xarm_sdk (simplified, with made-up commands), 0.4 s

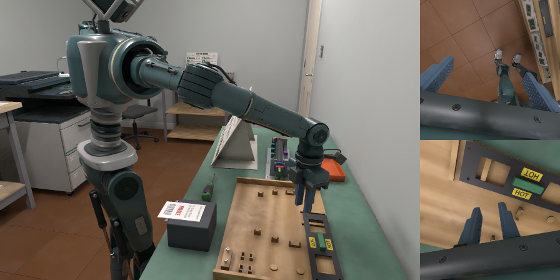R 273 -668 89, 0 1 -100, -32 -95 -1, 27. L 367 328 270, 0 0 -100, 0 -100 0, 110. Base. Camera -343 -1041 532, 58 73 -35, 78 -62 -1
right.set_servo_cartesian([272.9, -667.8, 89.4, -179.6, -0.2, -18.6])
right.set_gripper_position(209)
left.set_servo_cartesian([366.9, 327.5, 270.2, 179.9, -0.1, 0.0])
left.set_gripper_position(850)
base.move(0.0, 0.0, 0.0)

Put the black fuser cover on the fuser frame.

right.set_servo_cartesian([255.5, -716.3, 75.5, -180.0, -0.7, 15.5])
left.set_servo_cartesian([367.2, 327.6, 270.4, 179.9, -0.1, 0.0])
base.move(0.1, 0.1, 0.0)
